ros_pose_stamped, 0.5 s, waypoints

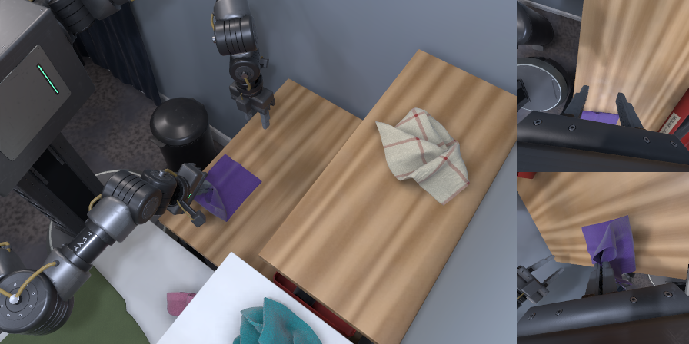R 516 68 911, 11 56 -82, -19 -80 -57, 3. L 535 317 887, 13 -3 -99, 97 -19 14, 50. Base. Camera 858 -269 1842, -23 41 -88, 90 44 -3
right_pose: {position: {x: 0.5156, y: 0.0683, z: 0.9109}, orientation: {x: -0.948, y: 0.109, z: -0.024, w: 0.298}}
right_gripper: {position: 0.0026}
left_pose: {position: {x: 0.5351, y: 0.3165, z: 0.8872}, orientation: {x: 0.771, y: 0.633, z: 0.042, w: 0.054}}
left_gripper: {position: 0.0501}
base: {forward: 0.0000, left: 0.0000, turn_left: 0.000}

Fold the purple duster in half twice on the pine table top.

right_pose: {position: {x: 0.5256, y: 0.1152, z: 0.8976}, orientation: {x: -0.961, y: 0.117, z: -0.018, w: 0.250}}
right_gripper: {position: 0.0038}
left_pose: {position: {x: 0.5349, y: 0.3164, z: 0.8873}, orientation: {x: 0.771, y: 0.634, z: 0.043, w: 0.054}}
base: {forward: -0.0001, left: 0.0000, turn_left: 0.000}
